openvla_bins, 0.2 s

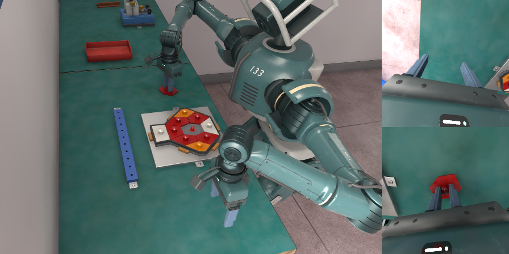R -91 -163 1331, -7 76 64, -60 -55 58, 18. L 74 193 794, -8 76 64, -30 -63 71, 80. Base. Camera 762, 8 -76 -64

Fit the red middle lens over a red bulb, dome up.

130 115 116 128 127 127 1 128 128 128 128 128 128 184 128 128 128
